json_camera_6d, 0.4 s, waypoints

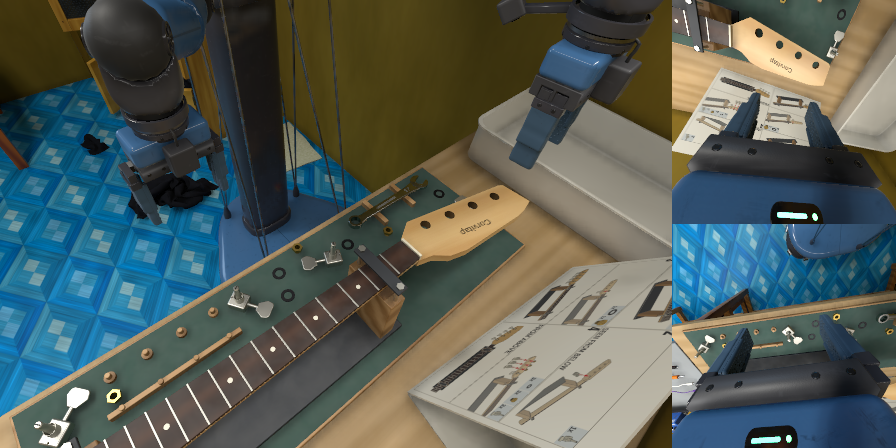R -212 -41 543, -5 62 78, 75 -49 44, 94. L 249 -99 465, -4 66 75, 73 -50 47, 64. Base. Camera 605, 6 -62 -78
{"right": {"position": [-0.212, -0.041, 0.543], "rotation": [-0.660, -0.610, 0.439, 0.750, -0.492, 0.443], "gripper": 0.094}, "left": {"position": [0.249, -0.099, 0.465], "rotation": [-0.685, -0.568, 0.456, 0.727, -0.498, 0.473], "gripper": 0.064}, "base": [0.000, 0.000, 0.000]}

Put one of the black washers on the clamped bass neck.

{"right": {"position": [-0.212, -0.040, 0.543], "rotation": [-0.660, -0.611, 0.438, 0.750, -0.492, 0.443], "gripper": 0.094}, "left": {"position": [0.242, -0.099, 0.561], "rotation": [-0.660, -0.611, 0.438, 0.749, -0.492, 0.443], "gripper": 0.036}, "base": [0.000, 0.000, 0.000]}
